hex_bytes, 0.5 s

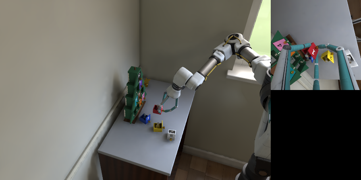R 159 1053 1068, -30 95 9, 15 14 -98, 36, tips 0 -27 199, 13 9 198, -24 17 201. Base. Camera 1912, -1 64 77, 100 1 0

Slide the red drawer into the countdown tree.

5F34206C37FC7FF836E0C800800800800800800800800800800800800
